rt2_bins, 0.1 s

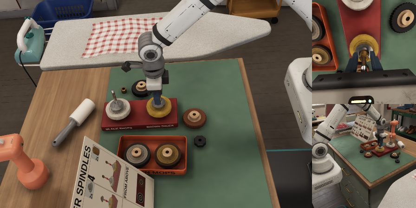R 641 41 115, 1 0 -100, 1 -100 0, 30. Base. Camera 542 739 903, 10 -64 -76, -99 -3 -10

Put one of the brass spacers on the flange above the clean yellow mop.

0 127 128 136 128 128 128 158 128 128 128
